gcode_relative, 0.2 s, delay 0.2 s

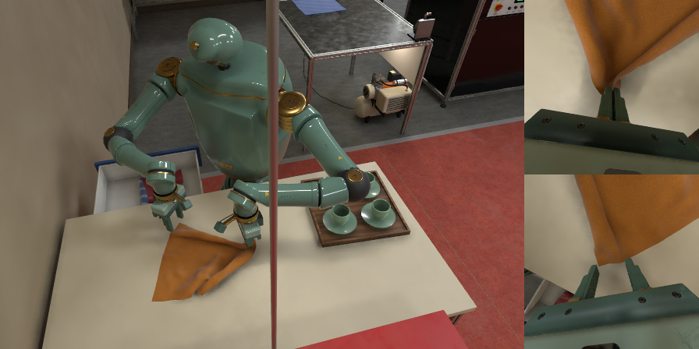R 478 27 856, 0 0 -100, 99 12 0, 48. L 421 269 846, -2 0 -100, -63 -77 1, 2. Base. Camera 968 669 1774, -61 -38 -69, -51 86 -2

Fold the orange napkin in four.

T1 G91 G1 X0.5 Y0.4 Z-10.8 A0.0 B0.1 C0.3 S47.8
T2 G91 G1 X0.0 Y0.0 Z0.0 A0.0 B0.0 C0.0 S0.0
